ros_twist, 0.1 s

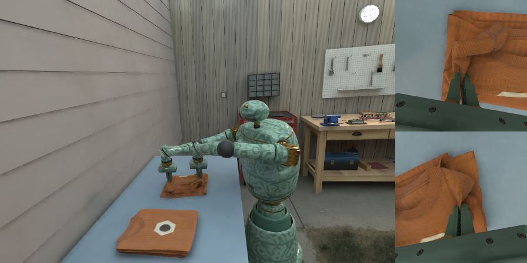R 633 -228 77, -6 -12 -99, 89 -46 0, 3. L 439 -177 79, -8 -14 -99, 88 -47 0, 6. Base. Camera 850 1018 723, -32 -91 -25, -93 35 -7

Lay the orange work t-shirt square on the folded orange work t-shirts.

right_twist: {linear: {x: -0.002, y: -0.010, z: -0.043}, angular: {x: -0.04, y: 0.03, z: 0.00}}
right_gripper: {position: 0.000}
left_twist: {linear: {x: -0.009, y: -0.006, z: -0.048}, angular: {x: -0.03, y: 0.02, z: 0.00}}
left_gripper: {position: 0.006}
cmd_vel: {linear: {x: 0.000, y: 0.000}, angular: {z: 0.00}}
